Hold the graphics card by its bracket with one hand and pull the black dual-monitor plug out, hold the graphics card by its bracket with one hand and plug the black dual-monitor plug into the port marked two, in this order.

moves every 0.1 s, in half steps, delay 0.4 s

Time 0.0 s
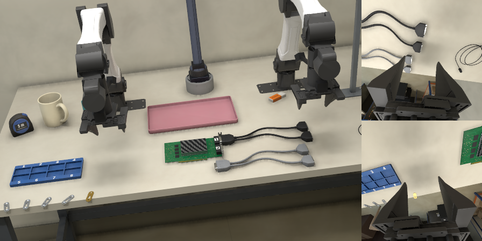C531 R430697569501600502600499509075 L576698583499600503600501508075

hold
R508502501503500499500 L494500500497504501500
R523504501504500495494 L483498501494512505500
R540506498505502491500 L468498500489522509500
R560508496506502489491 L452494499483530514497
R578508498509500486500 L435492500476542517500
R592508500510500482493 L421494504472552523500
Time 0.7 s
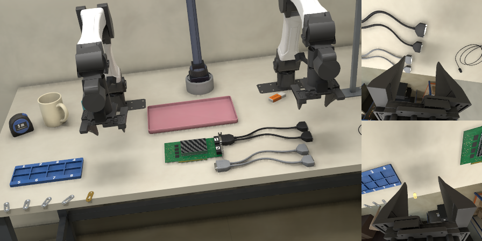C531 R430697569502600502600498509075 L576698583499600503600501508075

R605510493509502480500 L414498506469558524500
R615516488505502477493 L412504506469560526496
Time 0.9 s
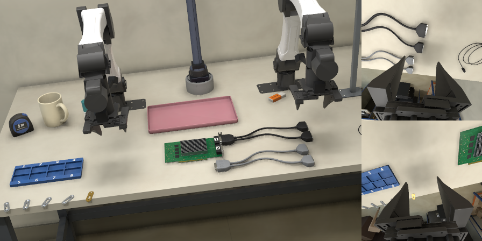C531 R433698569504600503600496508069 L574699583496600501600504501075

R619520488505502477500 L411510503469562526500
R616522491507502477493 L410512501469562524500
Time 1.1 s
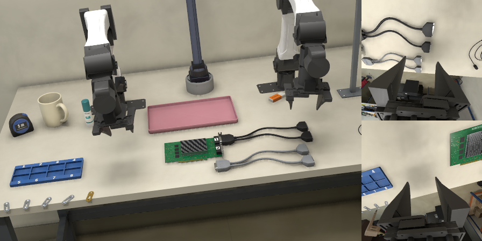C531 R440698569508600505599492508062 L568699583491599495599509488072

R614522490507502477500 L409516503469562526500
R614522490507500477492 L406518504469562526496
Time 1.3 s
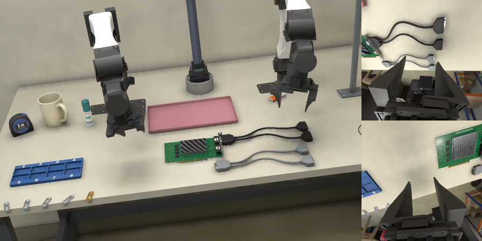C531 R450699568515599507599485507055 L560699583481597488594514468072

R614526490507500477500 L408526506471562526500
R615532488507500477495 L408534506473562525500
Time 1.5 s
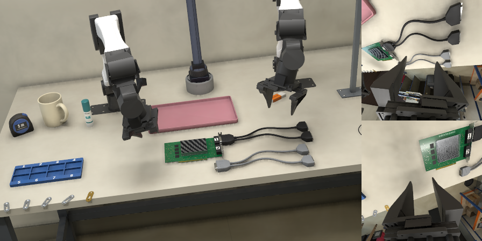C531 R461701567522597508597477507048 L551701583470594484583518448068

R606534490507502477500 L418536507478558522500
R597534491506502481497 L426538508479552521500
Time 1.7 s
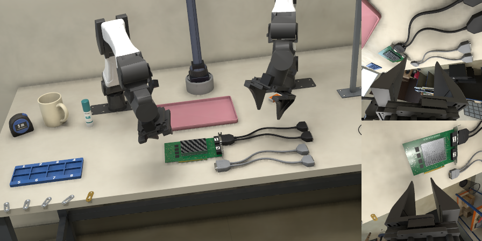C531 R472703567529595511595470505041 L543703583459589482569518430068

R582530494505500483500 L439538512484542518500
R566528496504500487500 L451534516489534513500
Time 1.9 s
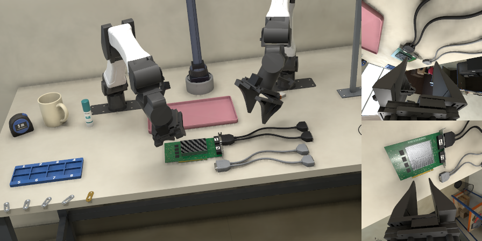C531 R482705566536592513593463505033 L534705583447584484551516415064

R549522497503500490500 L463524511491526510500
R537518495502500492500 L473520506494518506500
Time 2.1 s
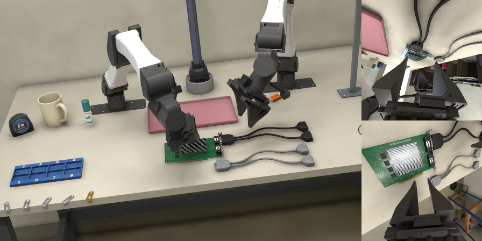C531 R492707565543589515590456503028 L526708584438578488532511406064

R527514496 L484516505
L490514505501506503500
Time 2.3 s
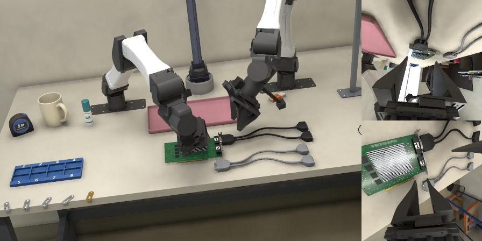C531 R500710565547587517588452502025 L520710584432573492517506402064

R511506497
hold
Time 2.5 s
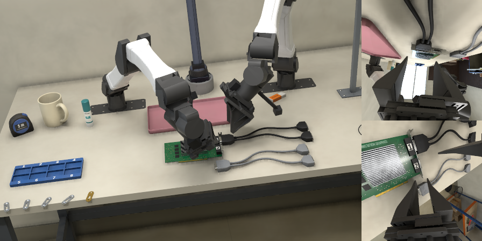C531 R504712565549585518586450501025 L516712585429570496508502400064

hold
R510512501501498496500 L494510500502500501500
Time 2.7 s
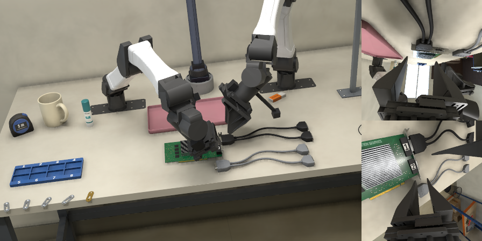C531 R506713564551584518586448501025 L515713585428570497505501400064

R512520502499494497500 L492512493503498499497
R512534508500490500500 L492520491505498497500
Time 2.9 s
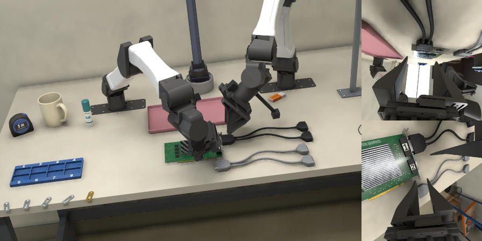C531 R507713564551584518586448501025 L515713585428569497505501400064

R511548512502490501496 L492528491508496496497
R512550510500492500500 L493534496508496496500
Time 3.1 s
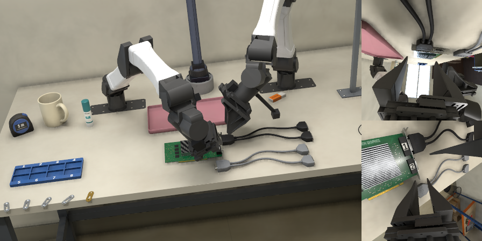C531 R507713564551584518586448501025 L514713585428569497505501400064

R511544506500494500495 L495538503508498496495
R509540505 L494536506
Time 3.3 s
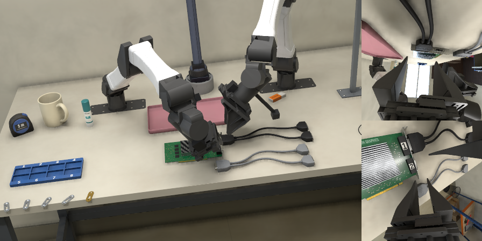C531 R507713564551584517585447503025 L514713585428569497505502400061

R507540504 L496532507503500497497
R505534504502500501500 L498528508
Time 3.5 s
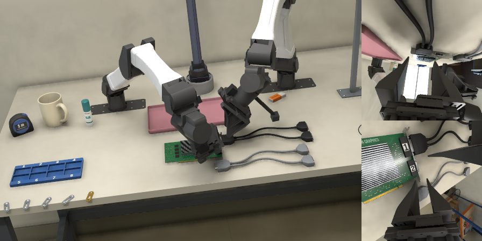C531 R508716565550584519585448505021 L514716585429570499507505400058

R503530503 L498526506
L499522508
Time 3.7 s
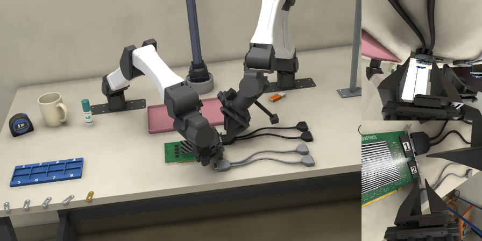C531 R509719565550584520585448507016 L514719585430571500507507401053

R503526505501500503497 L500518506
hold
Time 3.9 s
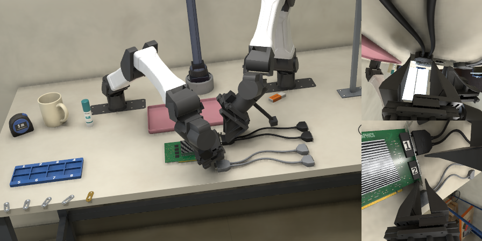C531 R509721565550584520585448507016 L513721585429571500507507400050

R501528504501498503484 L501514504503498499460
R501526504 L501512504503498499460
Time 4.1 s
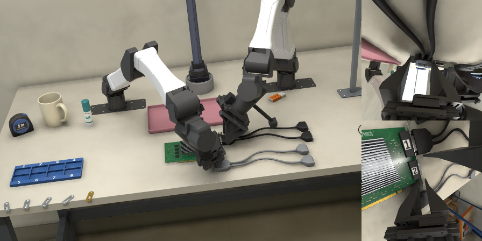C531 R510722565551584520585447507016 L513722585430571500507507401050

L501512509503500497460
L501512509505500497490
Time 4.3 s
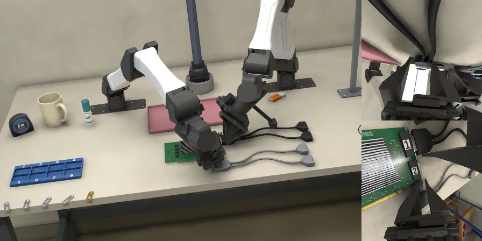C531 R510722565551584520585447507016 L513723585430571500507508401050

L501512509505500497490
R496538492494496505500 L502508507503500497490
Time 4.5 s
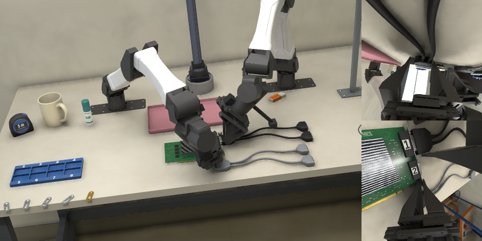C531 R510722566551584520585447506006 L513723585430571500508507401042

R487558481486494510500 L501502504503500499500
R486566479484494512500 L501500504502500501500
R488564479
hold
R488564479
hold
R479572481487494515500 L508504507503494497500
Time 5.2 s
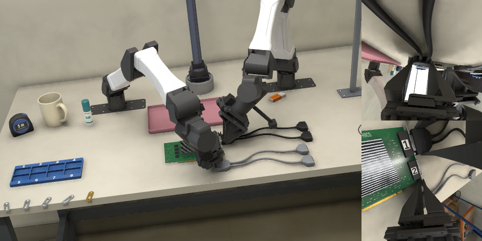C531 R509722565550584519585448506006 L513723584429571499508507401039

R463582484487494521500 L523512505505486491500
R447594487488496530500 L539522510506474481500
R426608489490496539500 L560532517510464474500
R408618492490496545500 L577540522513458466500
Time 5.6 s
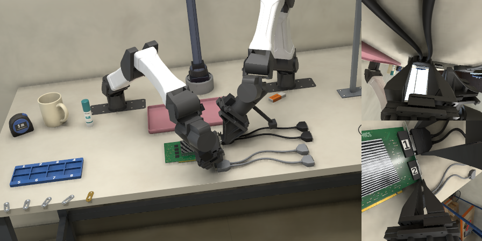C531 R509722565550584519585448506006 L513723584429571499508507401039

R395624494492496550500 L591548529517456459500
R389626494496496553500 L597550533520464458500
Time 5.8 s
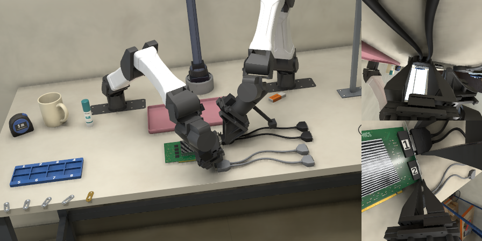C531 R509722565550584519585448506006 L513723584430571497511507401039

R389626494498494554500 L597548533523474459500
R392626491498490554500 L595546532525488460500
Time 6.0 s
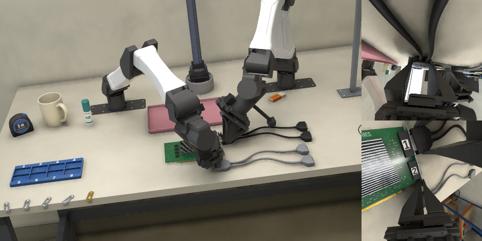C531 R509722565550585517585448506006 L514723584430571492518507402039

R390624488496486553500 L593544530525502460500
R390624484496486553500 L591542529527512462500
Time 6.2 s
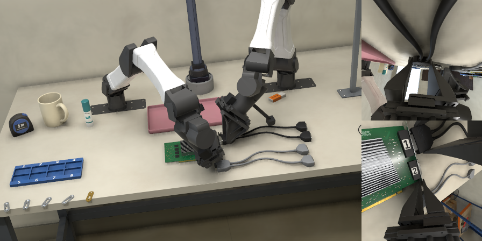C531 R508723565551585516585448507006 L514724584432572488523506403039

R389622486496486551500 L588540528528518465500
L585538529527520467500
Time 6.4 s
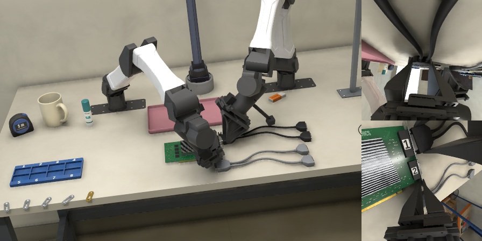C531 R508723565551585516585448507006 L514724585432572489522506403039

R390620488 L583534530525520466500
R390618488 L583532530524516466500
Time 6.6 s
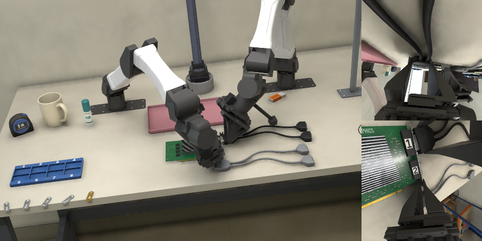C531 R509723565550585517585449508006 L515723584433574494515506401039

L583532530523508467500
L580532532523500467500
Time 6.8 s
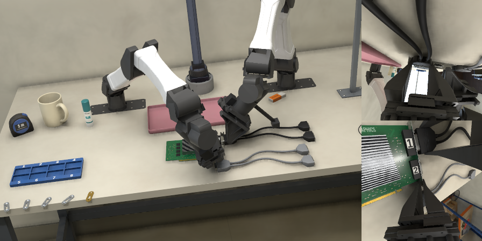C531 R508723565549585518586449508006 L516723584433574503504507400039

hold
L580534532522492465500
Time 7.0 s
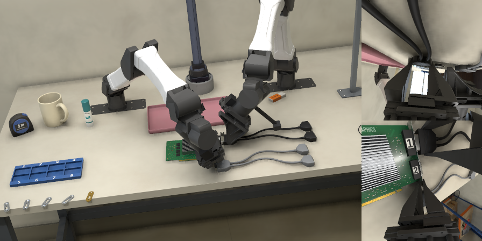C531 R508723565549585518586449508006 L516723584434575510494507400039

hold
hold
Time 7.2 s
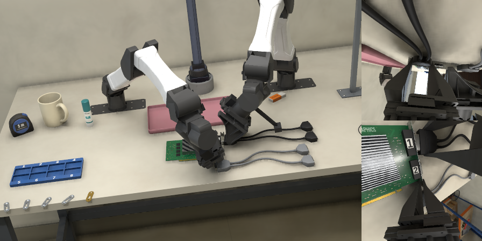C531 R508723565549585518586449508006 L516723583434574514488508401039

L580538534519480466500
L581544534517464466500
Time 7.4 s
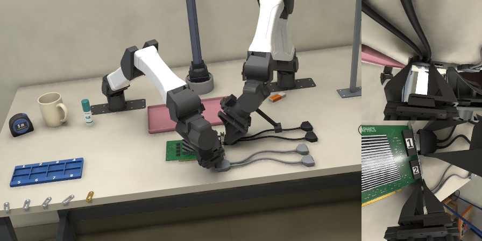C531 R509723565549585518586449508006 L516722583435574514487508401039

R388620490 L581548534513448464500
R385620491495488549500 L582550532512440462500
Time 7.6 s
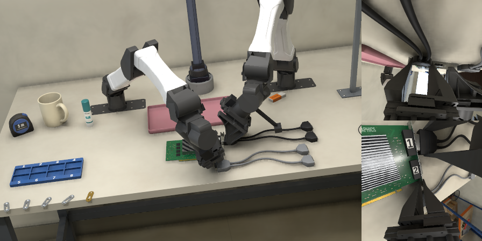C531 R509723565549585518586449508006 L516722583435574515487508401039

R389620494496494551500 L571546529510440468500
R396622498497498549500 L560548530511444472500
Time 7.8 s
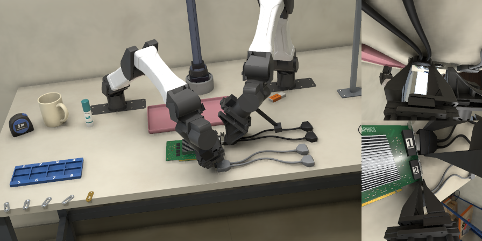C531 R509723565549585518586449508006 L516723583434574512491508401039

R404622499498498547500 L550546533512456475500
hold
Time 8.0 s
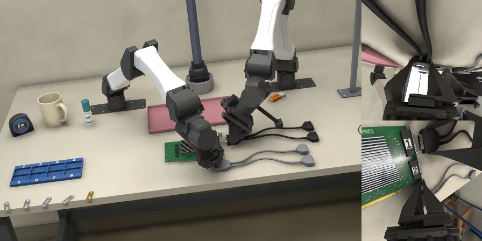C531 R508723564549586518586450509006 L519723584435576502506508401039

R413622497498496546500
hold
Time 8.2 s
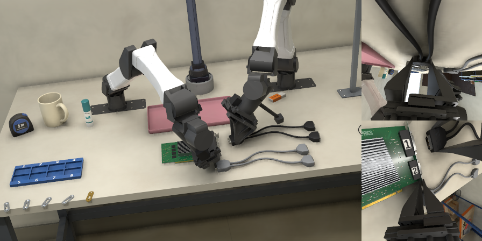C531 R506723564547587517587451508006 L521724583437577489524506403039

hold
R419616497497494543500 L540540532515492480500
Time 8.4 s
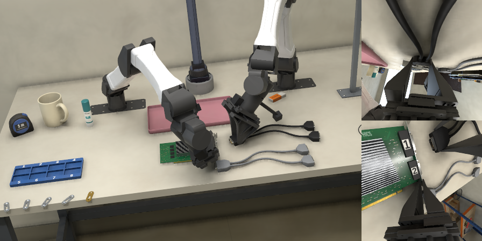C531 R505723564547587516587451506006 L521724583439577482534505406039

R448590492493494527500 L522520511509500490500
R477564486492494512500 L504500489504508501500
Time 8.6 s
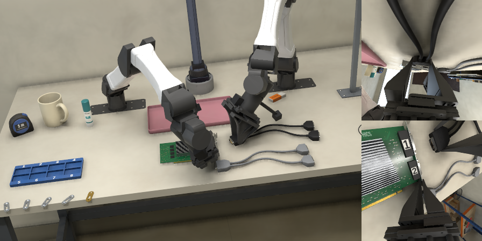C531 R505723564547587516587451506006 L521724583439577482535505406039

R484558484491494510500 L495494469502516507500
L491492457502520507500
L483494455501524509500
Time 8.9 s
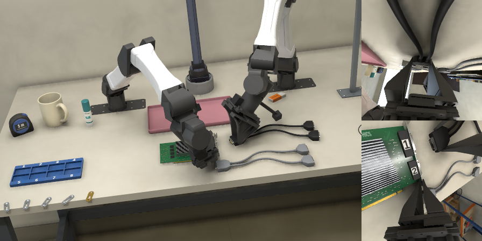C531 R505722564548586516587451506006 L521724583439577482535505406039

L473498458501526511500
L467502471501524509500
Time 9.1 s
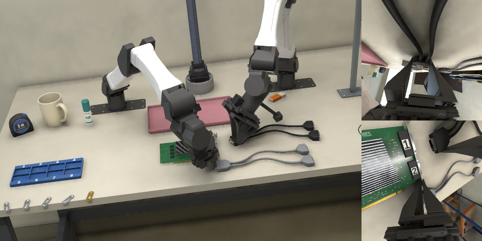C531 R505722564548586516587450506006 L521723582437576485530507405039

L466506483502520507500
L474506490501514504500
